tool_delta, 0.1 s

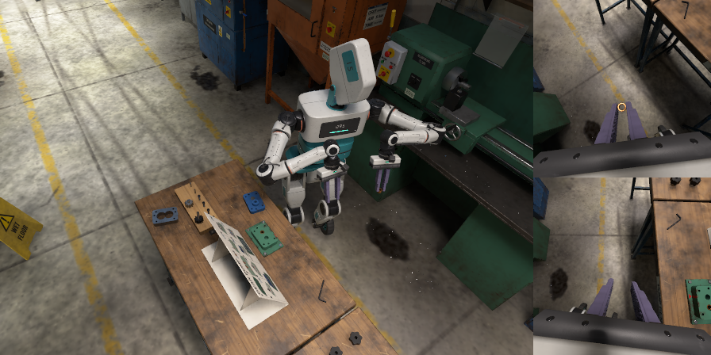R 356 1262 1007, 15 94 -31, -91 1 -42, 40. L 595 1262 1074, 5 94 -34, -99 1 -12, 19. Base. Camera 2310, 3 75 66, 100 -4 0

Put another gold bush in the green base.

R500500500500500500500 L499500499500500500481 B521500476
